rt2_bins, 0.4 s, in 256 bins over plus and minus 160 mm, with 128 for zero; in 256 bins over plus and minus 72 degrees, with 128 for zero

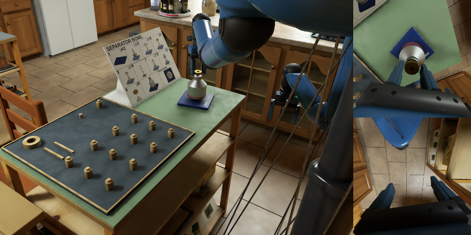R 361 -302 879, -2 1 -100, 75 66 -1, 94. L 663 -34 1039, 0 0 -100, -18 -98 0, 44. Base. Camera -429 647 1579, 75 -40 -53, -45 -89 2

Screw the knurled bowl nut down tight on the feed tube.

0 128 128 128 128 128 128 0 129 128 127 128 128 157 137 128 128 128
